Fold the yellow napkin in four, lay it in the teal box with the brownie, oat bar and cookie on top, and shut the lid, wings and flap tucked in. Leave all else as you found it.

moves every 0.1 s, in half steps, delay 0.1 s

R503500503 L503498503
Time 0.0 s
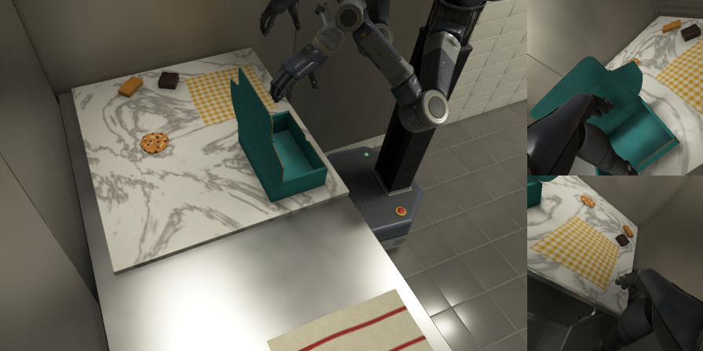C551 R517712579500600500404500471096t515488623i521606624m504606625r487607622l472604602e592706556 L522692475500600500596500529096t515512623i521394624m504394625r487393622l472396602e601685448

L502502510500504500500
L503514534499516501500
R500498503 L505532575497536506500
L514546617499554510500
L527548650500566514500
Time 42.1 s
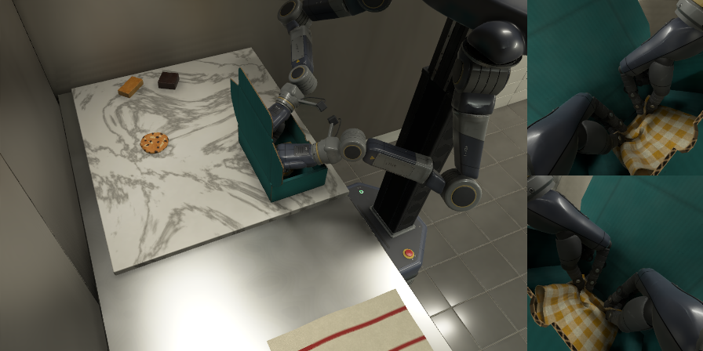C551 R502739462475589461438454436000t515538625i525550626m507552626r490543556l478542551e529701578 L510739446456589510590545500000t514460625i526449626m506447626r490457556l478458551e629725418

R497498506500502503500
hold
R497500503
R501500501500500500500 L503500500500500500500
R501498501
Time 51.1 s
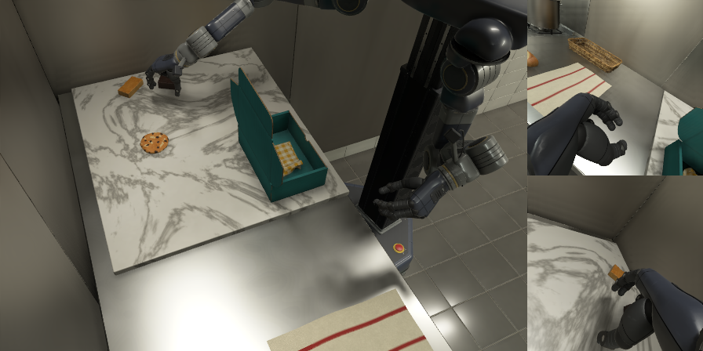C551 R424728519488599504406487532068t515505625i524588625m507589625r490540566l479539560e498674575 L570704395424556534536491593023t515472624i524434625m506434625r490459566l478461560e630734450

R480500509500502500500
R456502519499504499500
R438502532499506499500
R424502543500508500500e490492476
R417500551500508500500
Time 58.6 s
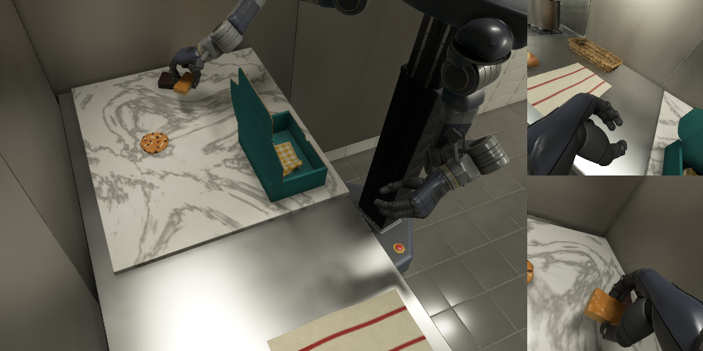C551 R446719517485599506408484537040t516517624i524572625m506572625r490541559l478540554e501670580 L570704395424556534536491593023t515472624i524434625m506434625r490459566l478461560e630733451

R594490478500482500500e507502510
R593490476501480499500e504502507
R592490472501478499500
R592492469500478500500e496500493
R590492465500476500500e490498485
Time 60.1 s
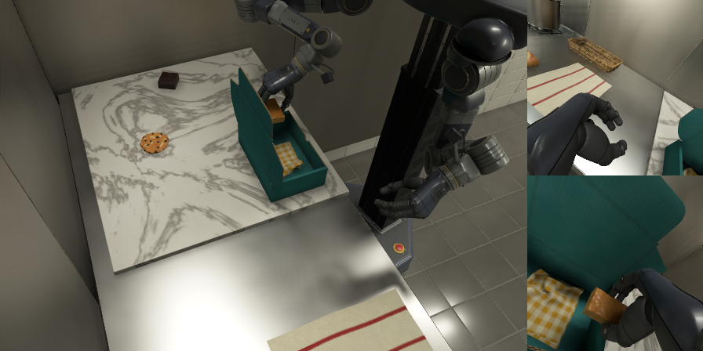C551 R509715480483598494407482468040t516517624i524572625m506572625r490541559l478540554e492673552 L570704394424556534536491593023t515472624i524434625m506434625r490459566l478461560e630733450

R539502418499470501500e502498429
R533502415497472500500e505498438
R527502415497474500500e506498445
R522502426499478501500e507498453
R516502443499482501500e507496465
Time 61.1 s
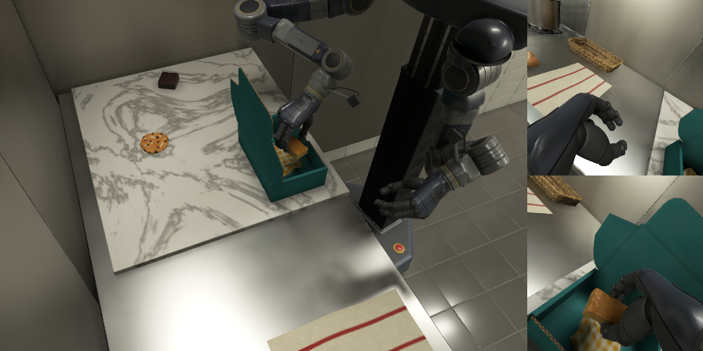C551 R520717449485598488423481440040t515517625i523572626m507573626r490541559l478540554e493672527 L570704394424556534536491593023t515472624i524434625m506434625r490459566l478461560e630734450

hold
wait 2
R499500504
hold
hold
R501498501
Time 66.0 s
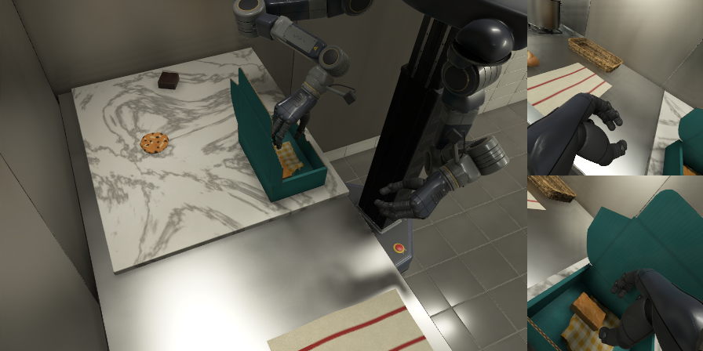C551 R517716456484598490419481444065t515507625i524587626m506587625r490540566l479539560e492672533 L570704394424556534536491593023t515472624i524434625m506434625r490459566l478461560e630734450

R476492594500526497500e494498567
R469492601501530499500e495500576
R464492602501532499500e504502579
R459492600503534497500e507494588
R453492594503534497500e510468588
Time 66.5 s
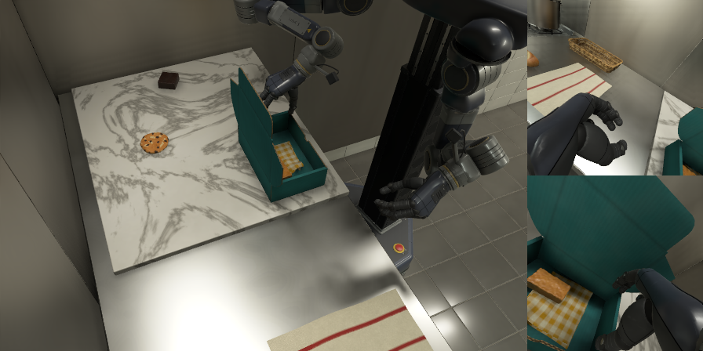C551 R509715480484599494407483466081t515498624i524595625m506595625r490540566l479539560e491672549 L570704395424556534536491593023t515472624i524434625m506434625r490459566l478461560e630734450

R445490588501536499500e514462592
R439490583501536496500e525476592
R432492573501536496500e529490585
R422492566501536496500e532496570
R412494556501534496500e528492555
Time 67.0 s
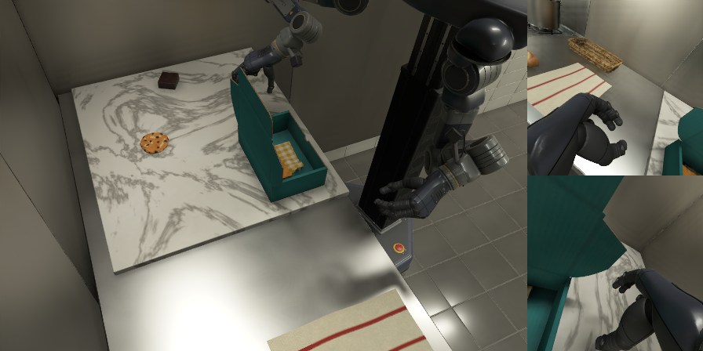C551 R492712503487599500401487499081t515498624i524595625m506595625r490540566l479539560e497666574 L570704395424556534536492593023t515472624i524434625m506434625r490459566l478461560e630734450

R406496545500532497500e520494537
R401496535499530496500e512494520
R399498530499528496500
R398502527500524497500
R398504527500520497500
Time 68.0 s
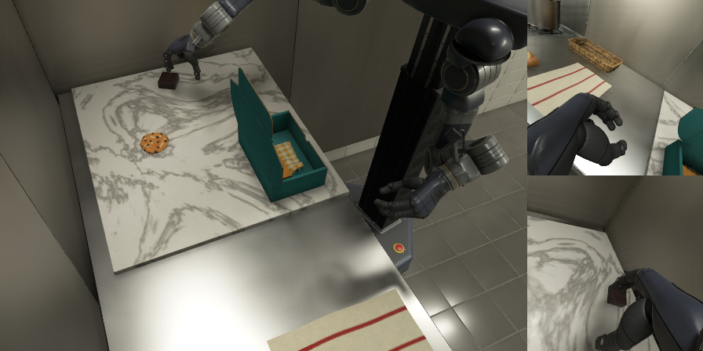C551 R438715524497600502409497541081t515498624i524595625m506595625r490540566l479539560e501667582 L570704395424556534536491593023t515472624i524434625m506434625r490459566l478461560e630734450

R459508530
R482504516
hold
hold
hold
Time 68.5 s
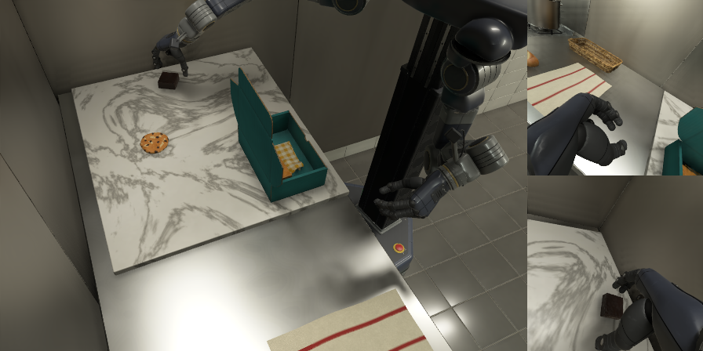C551 R430717530498600501409497542081t515498624i524595625m506595625r490540566l479539560e501669582 L570704395424556534536492593023t515472624i524434625m506434625r490459566l478461560e630734450

hold
hold
R503498497
R504498496
hold
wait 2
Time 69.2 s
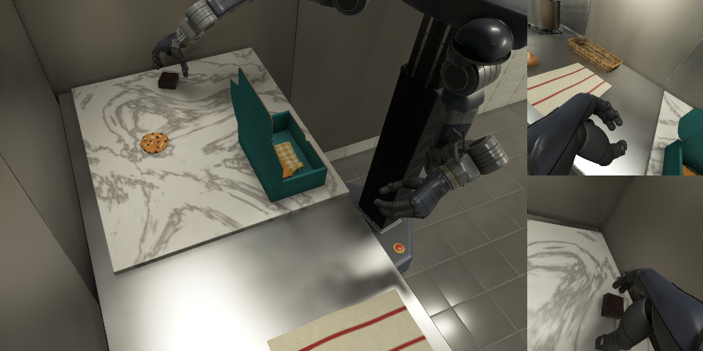C551 R430717529497600501409497542081t515498624i524595625m506595625r490540566l479539560e501669582 L570704395424556534536491593023t515472624i524434625m506434625r490459566l478461560e630734450

B501504500
B503517500
B506532500
B508541500
B508540500
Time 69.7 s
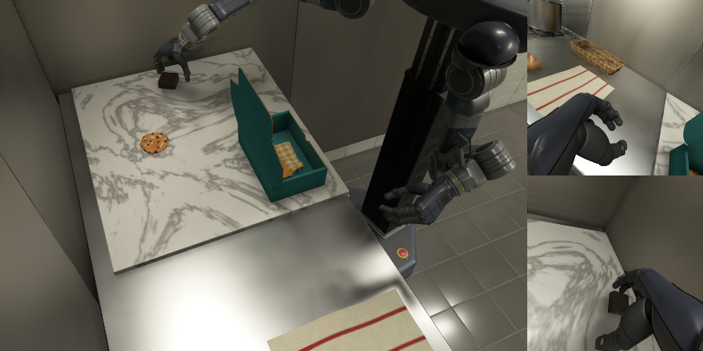C551 R433718522498600501409498542081t515498624i524595625m506595625r490540566l479539560e504669575 L573703387425556534536492593023t515472624i524434625m506434625r490459566l478461560e633734444

B506530500
B503513500
hold
hold
hold
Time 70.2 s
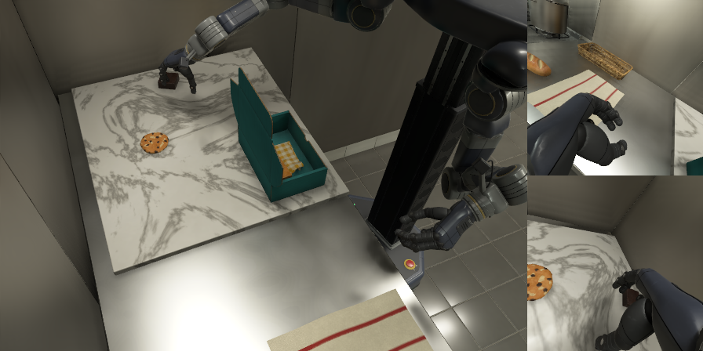C551 R437717510497600501409497542081t515498624i524595625m506595625r490540566l479539560e509669563 L578704376424556534536492593023t515472624i524434625m506434625r490459566l478461560e637734432

hold
hold
hold
hold
hold
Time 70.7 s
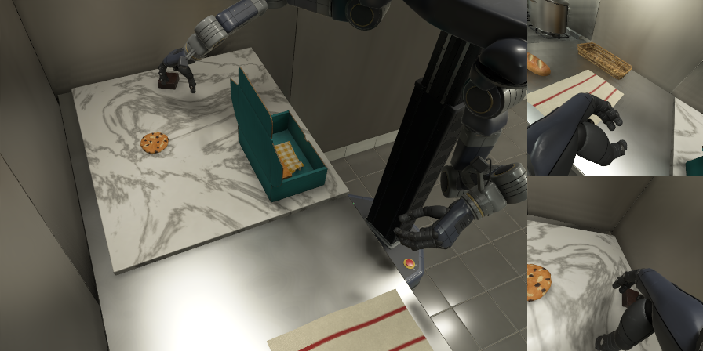C551 R437717510497600502409497542081t515498624i524595625m506595625r490540566l479539560e508669563 L578704375424556534536491593023t515472624i524434625m506434625r490459566l478461560e637734432

hold
R493506521500496500500
R485514544500492500500
R475522568500486500500
R467528585500482500500e534514542
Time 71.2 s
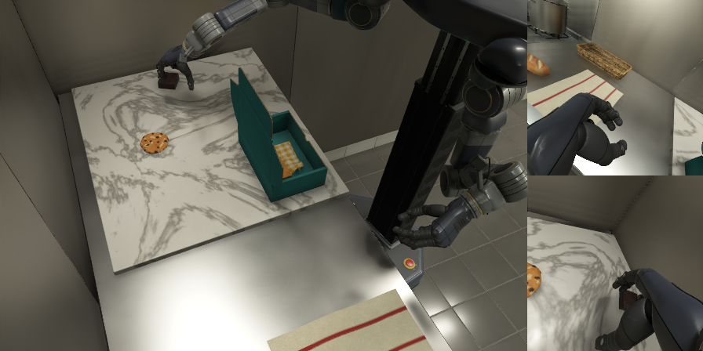C551 R435719517498600501408497538081t515498624i524595625m506595625r490540566l479539560e511670566 L577704376424556534536491593023t515472624i524434625m506434625r490459566l478461560e637734432

R463530595499480499500e536512541
R462530594499480501500e530514532
R463530590499480501500e524516524
R467530580500482500500e516514513
R481534551501488501500e510518504
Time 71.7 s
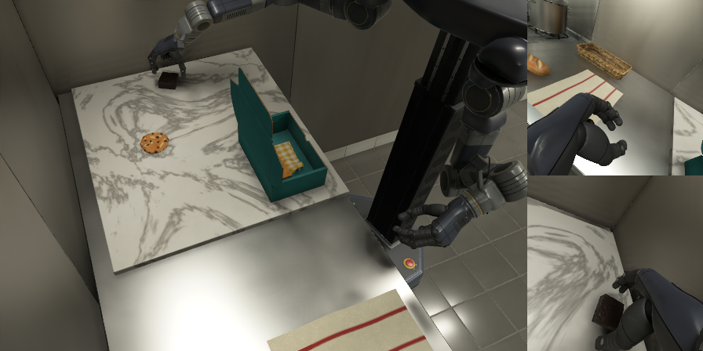C551 R424728542498600500402498520081t515498624i524595625m506595625r490540566l479539560e519674576 L577704376424556534536491593023t515472624i524434625m506434625r490459566l478461560e637734432

R495536523500494503500e506520500
R500524506
hold
hold
hold
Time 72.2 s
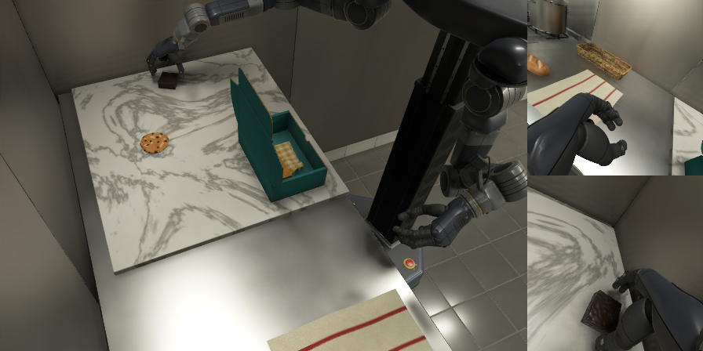C551 R421735547497600500401497516081t515498624i524595625m506595625r490540566l479539560e521678576 L577704376424556534536491593023t515472624i524434625m506434625r490459566l478461560e637734432

hold
R503514500500498500500
R503530503500494500500
R503534503
R503528500
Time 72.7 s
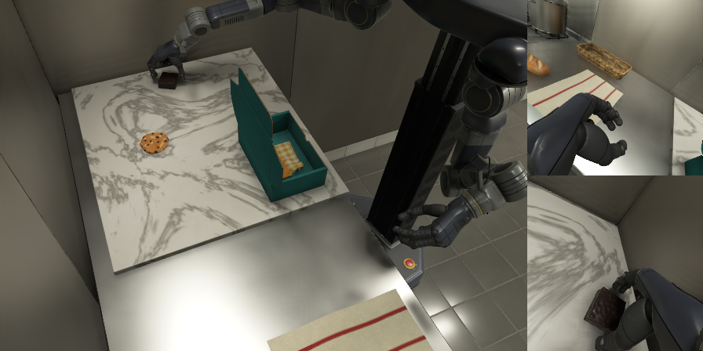C551 R422739547498600500401498513081t515498624i524595625m506595625r490540566l479539560e521679576 L577704376424556534536491593023t515472624i524434625m506434625r490459566l478461560e637734432

R503516497
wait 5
R503496500
hold
hold
hold
R503498500t500505500i500495500m500495500
hold
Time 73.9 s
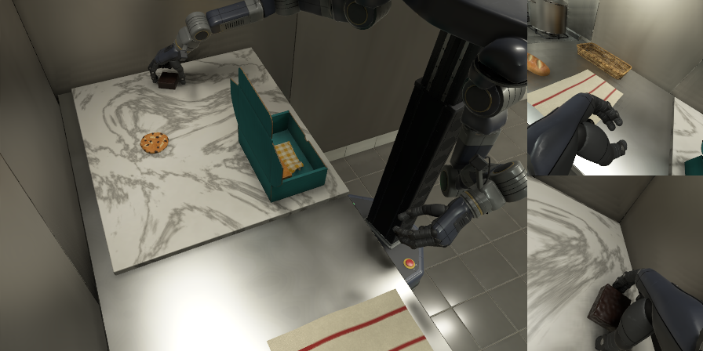C551 R422742547498600500401498513081t515498624i524595625m506595625r490540566l479539560e521682575 L577704376424556534536492593023t515472624i524434625m506434625r490459566l478461560e637734432

Rt500505500m500495500
Rt500505500i500495500m500495500
Rt500505500m500495500
Rt500505500i500495500m500495500
Rt500505500i500495500m500495500
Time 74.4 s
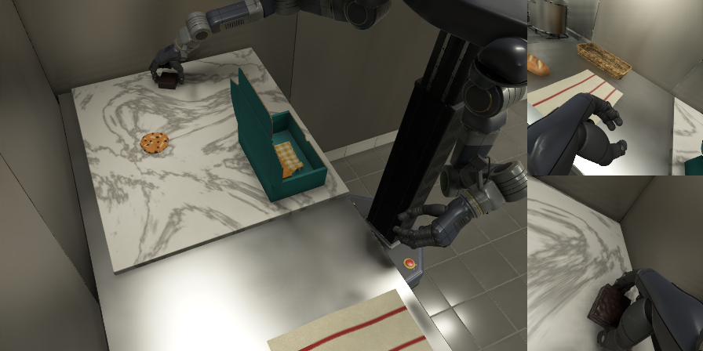C551 R422742547498600500401498513065t515507624i524586625m506586625r490540566l479539560e521682575 L577704376424556534536492593023t515472624i524434625m506434625r490459566l478461560e637734432

Rt500505500i500495500m500495500
Rt500504500i500495500m500495500
Rt500501500i500499500m500499500
Rt500505500i500499500m500499500r500500498l500500499
Rt500506500r500500497l500500497
Rt500506500i500498500m500498500
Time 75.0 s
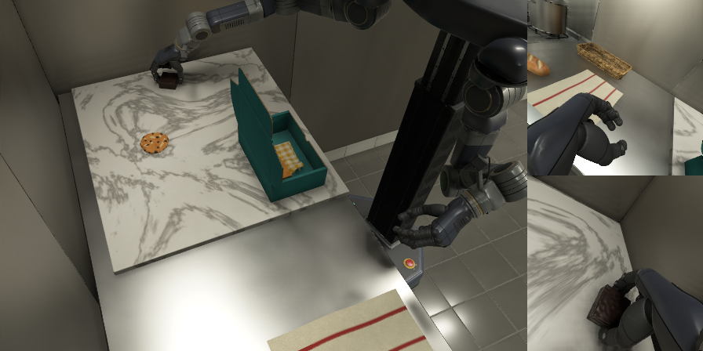C551 R422742547498600500401498513057t515510624i524582626m506582626r490540565l479540559e521682575 L577704376424556534536492593023t515472624i524434625m506434625r490459566l478461560e637734432

Ri500497500m500497499r500500497
Rm500496499r500500497l500501498
hold
Rr499501498l500501498
R503486500
R503468500
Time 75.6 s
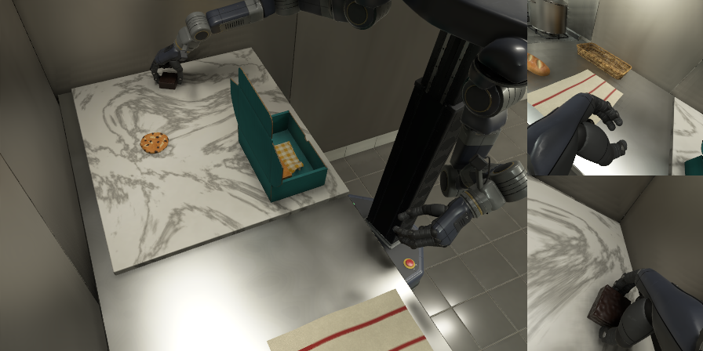C551 R422742547498600500401498513054t515512625i524581626m506581625r490541560l478541555e521682575 L577704376424556534536492593023t515472624i524434625m506434625r490459566l478461560e637734432

R503454500t500505500i499497500e496474507
R504448499
R511450489500496500500
R525460471500488500500
R542470460500478503500
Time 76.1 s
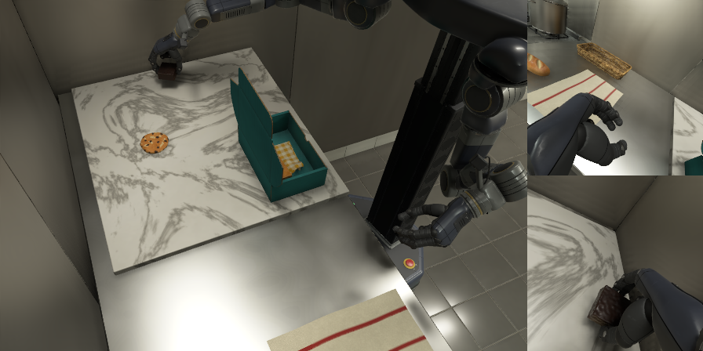C551 R423730546497600500401498511053t515512625i523580626m506580625r490541560l478541554e521676578 L577704376424556534536492593023t515472624i524434625m506434625r490459566l478461560e637734432

R557478455500470503500e531498528
R569482458500466503500e539498532
R576484459499464501500t501505500m500497500e541500532
R582486459500464500500e546504531
R584484459500464500500e546504528
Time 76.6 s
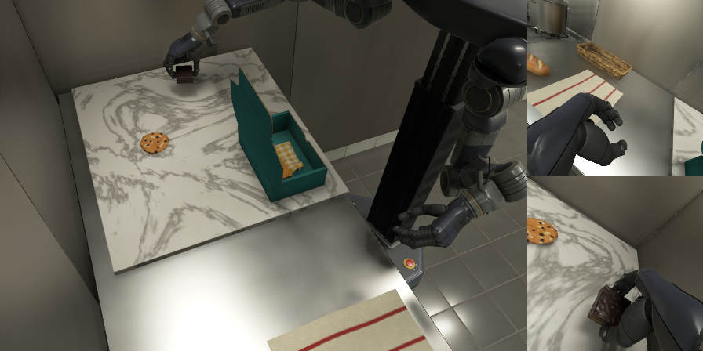C551 R440725534495600499402495481052t515513625i523580626m506580625r490541560l478541554e531676585 L577704376424556534536491593023t515472624i524434625m506434625r490459566l478461560e637734432

R584484459499466501500e543498525
R586486458499466501500
R584486457497464500500
R583488455499464499500t499505499i500497499
R581488454500466500500e527496512
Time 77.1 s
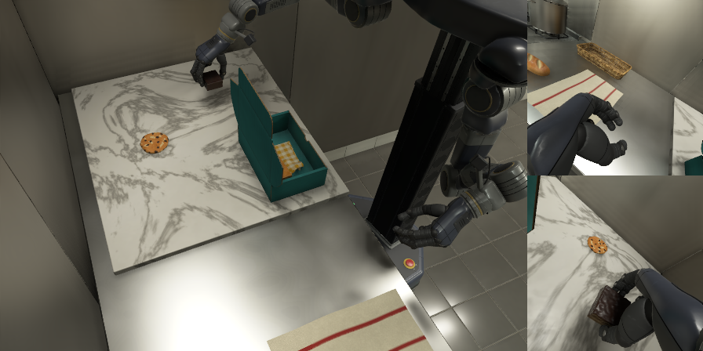C551 R463722523495600497414494450051t516513625i523580626m506580625r490541560l478541554e543677592 L577704376424556534536491593023t515472624i524434625m506434625r490459566l478461560e637734432

R581488451499466501500e521492510
R579488448497466500500
R577490447499466499500
R576490443500466500500
R573490440499466501500e490500496
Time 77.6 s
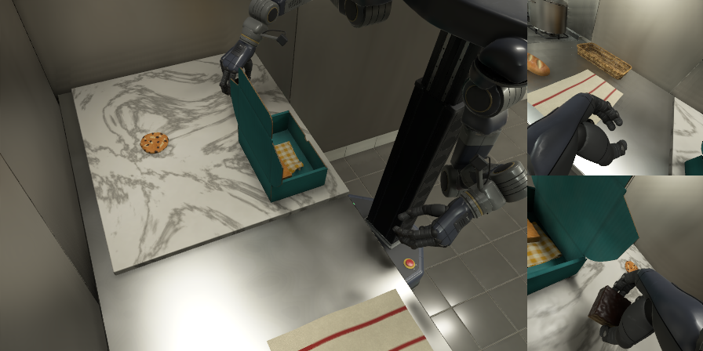C551 R484719508495600495434493425051t515514624i523579625m506579625r490541560l478541554e548676594 L577704376424556534536491593023t515472624i524434625m506434625r490459566l478461560e637734432

R570492437497466500500e480498492
R569492436499466499500e467496488
R566492433499466499500
R561494431500466500500
R559494429499466501500
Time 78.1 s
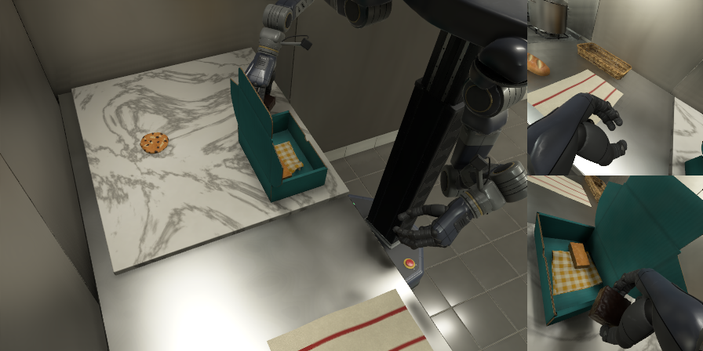C551 R503717490497600492462492408051t515514624i523579625m506579625r490541560l478541554e541676592 L577704376424556534536491593023t515472624i524434625m506434625r490459566l478461560e637734432

R557494424497466500500e433500457
R554494422497466500500e426496447
R549496422499468501500
R544496420500468500500
R543496419499468499500
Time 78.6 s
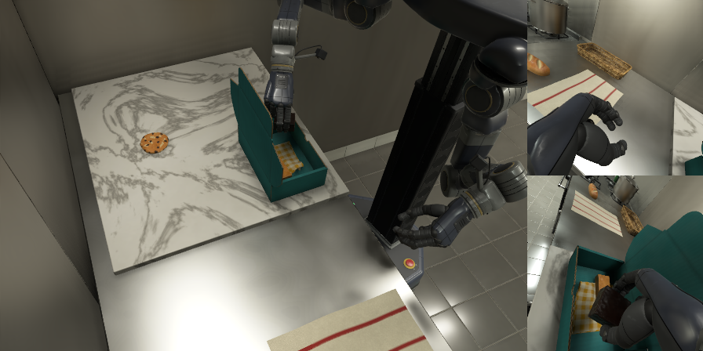C551 R517717469499600491493491401051t515514624i523579625m506579625r490541560l478541554e522676578 L577704376424556534536491593023t515472624i524434625m506434625r490459566l478461560e637734432

R536496429497474500500
R528498446497480500500e461498442
R518498467497488500500
R508498489500494500500
R503498500
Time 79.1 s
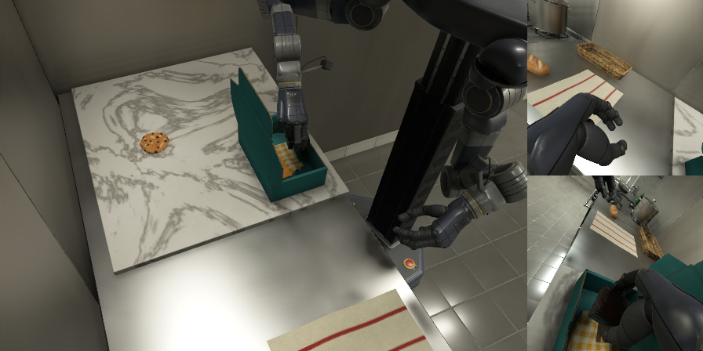C551 R524716453501600490513490401050t515514624i523579625m506579625r490541560l478541554e509677561 L577704376424556534536491593023t515472624i524434625m506434625r490459566l478461560e637734432

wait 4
R501500501
hold
hold
Rt501504500
hold
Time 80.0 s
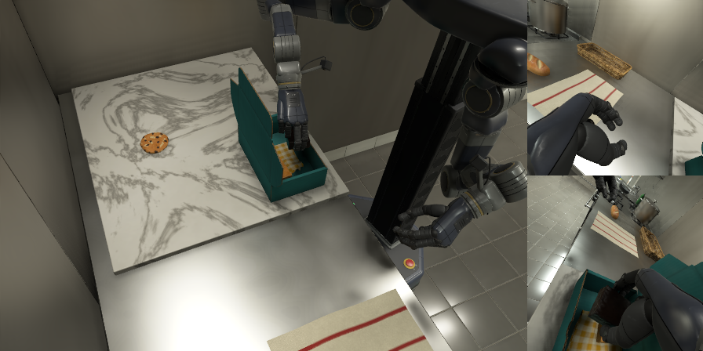C551 R524716454502600491513491401050t515514624i523579625m506579625r490541560l478541554e508677560 L577704376424556534536491593023t515472624i524434625m506434625r490459566l478461560e637734432

R501502501
R504512504501494501500
R507524504501486501500t501505499i501497500m500497499
R509534503504480501500
R509538503506478503500
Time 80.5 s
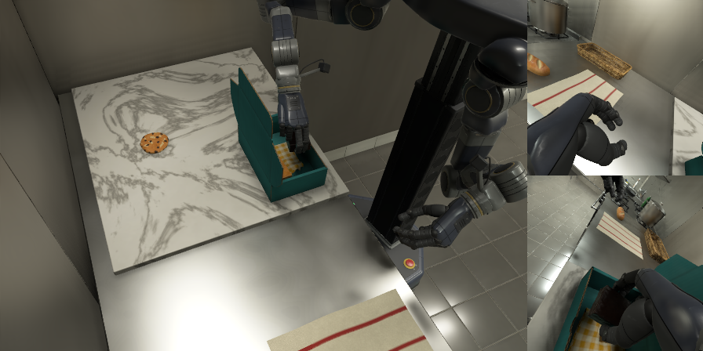C551 R525720454502600492520492402050t516514624i524579625m506579625r490541560l478541554e509678560 L577704376424556534536491593023t515472624i524434625m506434625r490459566l478461560e637734432

R510540504507478501500
R510540504504480501500
R507538504504484501500e498510490
R504536504503490500500e500508492
R503534503
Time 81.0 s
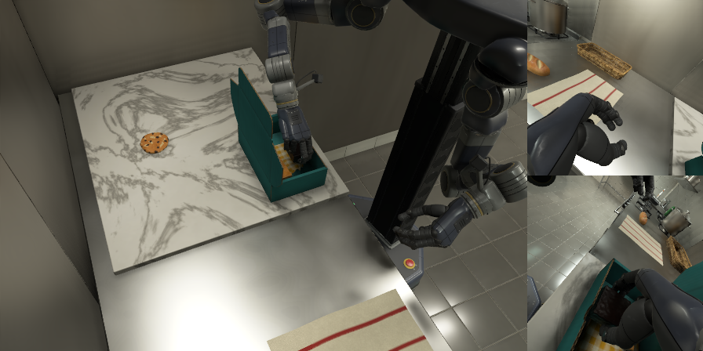C551 R526732455501600497538497407050t516514624i524579625m506579625r490541560l478541554e508682557 L577704376424556534536491593023t515472624i524434625m506434625r490459566l478461560e637734432

R500532500
R490526496t499505500i499498500m500498500
R486518495
R490508496
hold
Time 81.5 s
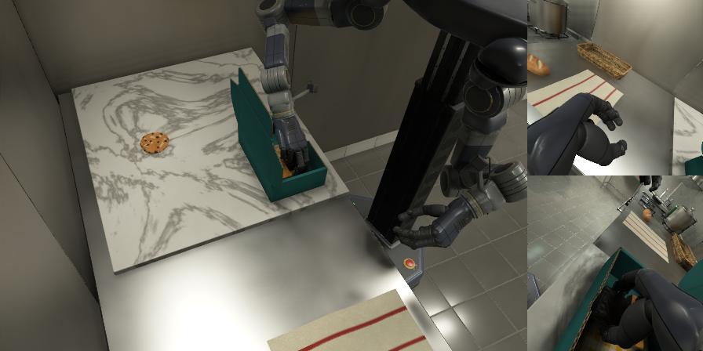C551 R524739454502600498538497408050t515514624i524579625m506579625r490541560l478541554e509686556 L577704376424556534536491593023t515472624i524434625m506434625r490459566l478461560e637734432

hold
hold
R501500501t500503500i500499500m500499500
Rt500500499i500499500m500499500
Rt500498500i500502500m500502500
Rt500497500i500503500m500503500
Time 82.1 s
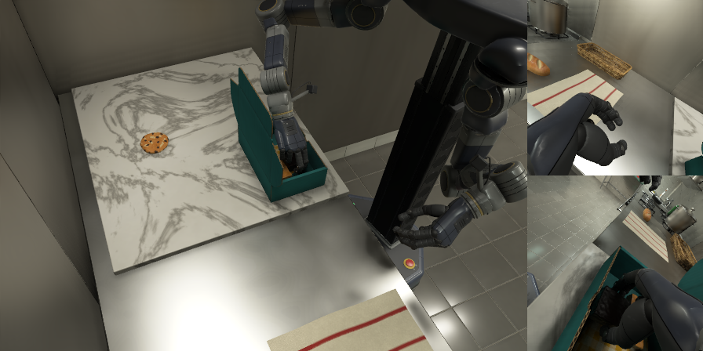C551 R524739454502600497538497408051t515513624i524579625m506579625r490541560l478541554e509686555 L577704376424556534536491593023t515472624i524434625m506434625r490459566l478461560e637734432

Rt500496500i500505500m500504500
Rt500493500i500508500m500508500r500500502l500499501
Ri500506500l500500502
Rt500497500r500500503
Rm500501500l500500502
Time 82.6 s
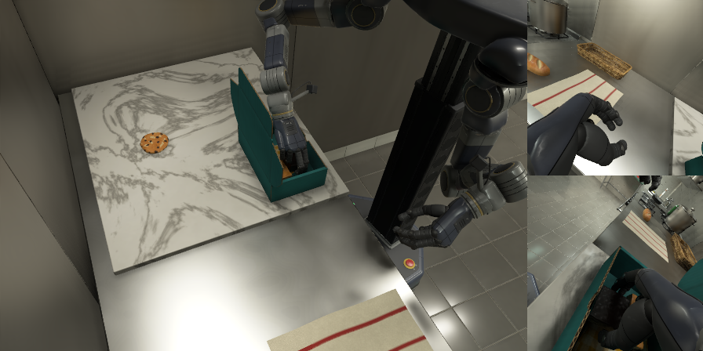C551 R524739454502600497538497408067t515506624i524588625m506588625r490541562l478540556e509686555 L577704376424556534536491593023t515472624i524434625m506434625r490459566l478461560e637734432

Rr500500502
R501490501r500500502
R501474501r500500502l501500501
R501462501
R501458501499502501500r500499501e492476503
R503454503497510500500r500499501l500499501
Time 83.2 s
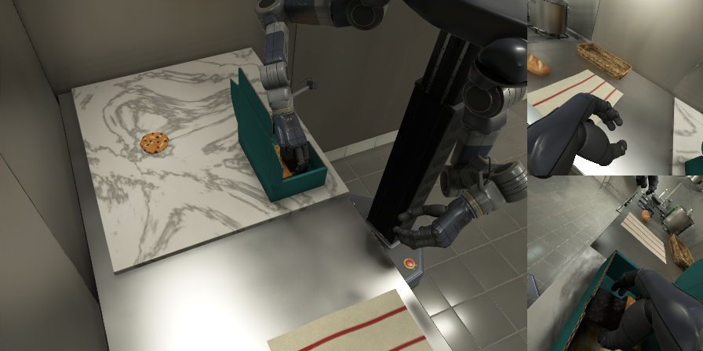C551 R524735454502600497538497408067t514506624i524588625m506588625r490541565l478540558e509684556 L577704376424556534536491593023t515472624i524434625m506434625r490459566l478461560e637734432

R500450506496518499500
R499450507494522497500
R499450507493526499500l501500501
R500456506494524500500
R500466503496518499500e502482513
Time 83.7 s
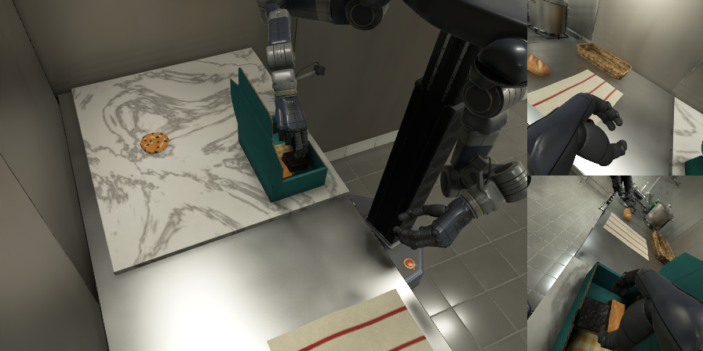C551 R523721455501600493522492403067t514506624i524588625m506588625r490540566l478539559e509679561 L577704376424556534536491593023t515472624i524434625m506434625r490459566l478461560e637734432

R500480503497510497500
hold
R501498501
hold
hold
R495500523501504501500t501493500i500508500m500507500
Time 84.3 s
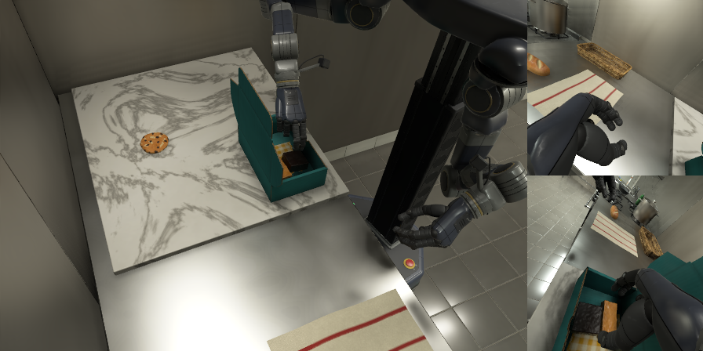C551 R523716455502600490513490401067t514506624i524588625m506588625r490540566l479539560e510677563 L577704376424556534536491593023t515472624i524434625m506434625r490459566l478461560e637734432

R484500548501508501500t501486500i500514500m500514500
R475500574500510500500e555502573
R469500589500512500500e573504585
R462502597500514500500t500498500e584506580
R460502598501514501500e589502572
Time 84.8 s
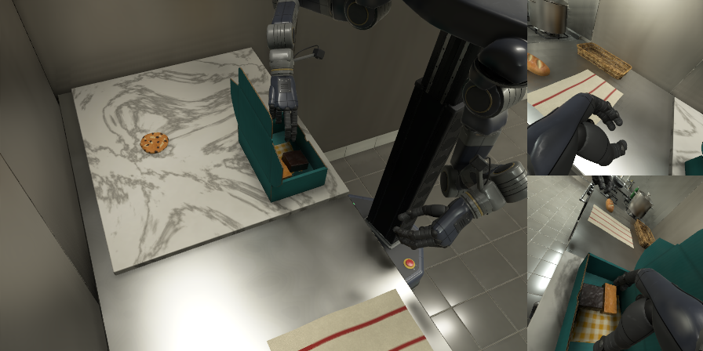C551 R517717470501600491506490401095t515492624i524602625m506602625r490540566l479539560e521677577 L577704376424556534536491593023t515472624i524434625m506434625r490459566l478461560e637734432

R456504597503516500500e584502557
R450504594503516500500e577502544
R446504590501516499500e565506530
R442506586503516500500e550502521
R430508577503516500500e527498512
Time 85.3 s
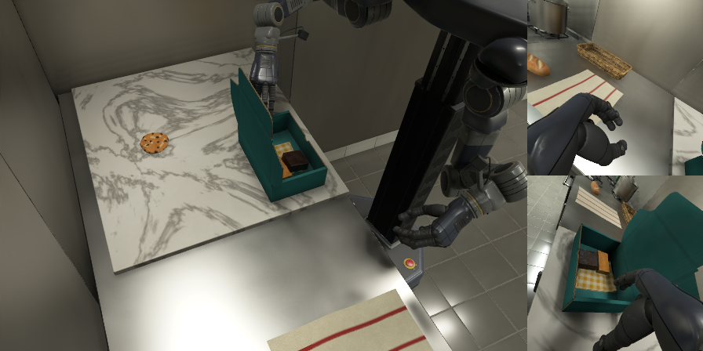C551 R504718496500600491491491401096t515491624i524602625m506602625r490540566l479539560e544679592 L578704376424556534536491593023t515472624i524434625m506434625r490459566l478461560e637734432

R422510566503518500500e504498501
R411512545503518500500e477498492
R404514521503518500500e452494481
R401516496504518501500e435494470
R403516473504518501500e425494460
